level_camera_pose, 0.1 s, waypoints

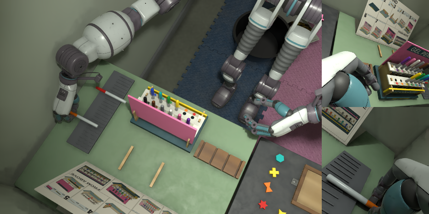R -357 1121 423, -6 100 2, -48 -1 -88, 6, tips 21 44 153, 29 70 155, 6 71 155. L 308 984 378, -65 47 60, 51 -31 80, 40, tips 21 -28 153, 30 -88 155, 6 -88 154. Camera 1147, -1 93 37, 100 1 0
R411780356494600502452499412006t500500500i500500500m500500500 L577746344435547560551469580040t500500500i500500500m500500500

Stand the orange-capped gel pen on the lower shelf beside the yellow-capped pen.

R411773356493600502453499412000t503524491i500484494m500492497 L577746345435547560551469580041t500501500
